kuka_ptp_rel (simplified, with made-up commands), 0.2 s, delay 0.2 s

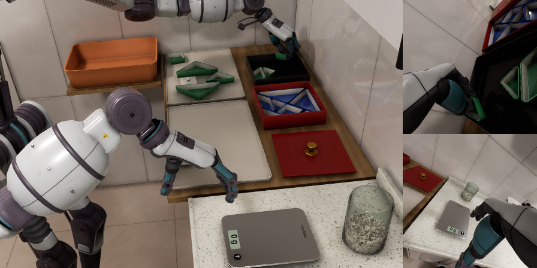R joints 33 35 -35 120 29 -85 31, 597 -122 204, 0 0 -100, 97 26 0, 119, tips 21 -14 152, 30 130 154, 6 130 154. L joints 19 55 6 53 84 -46 -76, 595 873 75, 22 30 -93, -92 37 -10, 0, tips 22 -49 153, 33 -67 155, 9 -68 154. Torso joints 569. Base. Camera 899 -774 864, -32 75 -58, 93 36 -6

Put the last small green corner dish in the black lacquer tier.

L: PTP_REL {A1 0.98, A2 -0.77, A3 -0.06, A4 -1.90, A5 0.26, A6 0.15, A7 -1.93}
